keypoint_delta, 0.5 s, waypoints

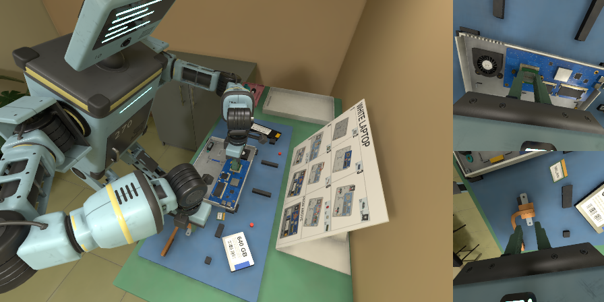R -106 584 283, -11 99 4, 94 12 -32, 26. L 41 603 536, 0 100 0, -33 0 -94, 22. Base. Camera 646, 0 71 71, 100 -1 0

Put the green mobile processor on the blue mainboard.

R499510497502500500501499499 L500500500504500509497500492 B500500500
